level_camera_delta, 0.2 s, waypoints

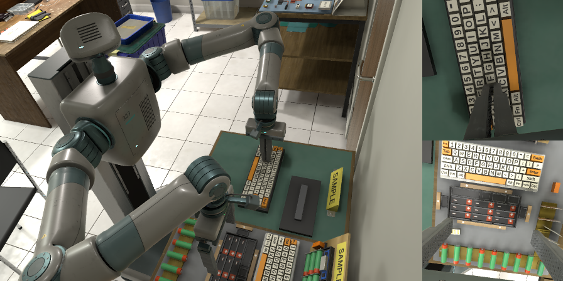R -72 756 397, 0 100 0, -34 0 -94, 128. L 84 924 817, 1 100 0, -94 0 34, 5. Base. Camera 972, -9 70 71, 99 13 0

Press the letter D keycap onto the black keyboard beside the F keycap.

R500500500500500500501 L501515500500500500502 B500500500
